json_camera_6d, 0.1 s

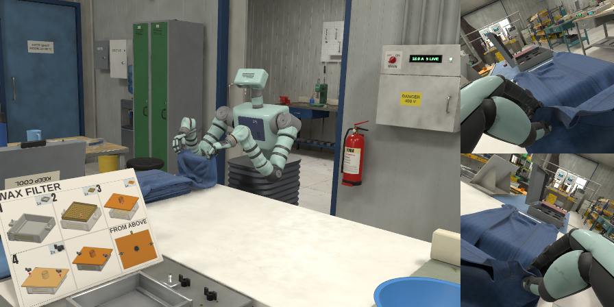R -260 -9 2333, 13 95 -29, -63 -15 -76, 1, tips 12 32 104, 16 45 105, 3 45 104. L -98 24 2192, -50 83 25, 63 15 76, 1, tips 14 -34 103, 19 -47 105, 3 -49 104. Base. Camera 1386, 3 -98 -19
{"right": {"position": [-0.260, -0.009, 2.333], "rotation": [0.765, -0.280, -0.580, -0.632, -0.150, -0.760], "gripper": 0.001, "thumb": [0.012, 0.032, 0.104], "index": [0.016, 0.045, 0.105], "middle": [0.003, 0.045, 0.104]}, "left": {"position": [-0.098, 0.024, 2.192], "rotation": [-0.594, -0.544, 0.593, 0.627, 0.149, 0.765], "gripper": 0.001, "thumb": [0.014, -0.034, 0.103], "index": [0.019, -0.047, 0.105], "middle": [0.003, -0.049, 0.104]}, "base": [0.000, 0.000, 0.000]}

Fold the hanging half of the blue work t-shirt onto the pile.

{"right": {"position": [-0.259, -0.010, 2.334], "rotation": [0.764, -0.280, -0.581, -0.632, -0.149, -0.760], "gripper": 0.000, "thumb": [0.015, 0.049, 0.097], "index": [0.016, 0.034, 0.100], "middle": [0.003, 0.041, 0.102]}, "left": {"position": [-0.097, 0.023, 2.193], "rotation": [-0.595, -0.544, 0.592, 0.627, 0.148, 0.765], "gripper": 0.000, "thumb": [0.015, -0.049, 0.097], "index": [0.017, -0.035, 0.100], "middle": [0.003, -0.045, 0.102]}, "base": [0.022, 0.000, 0.000]}
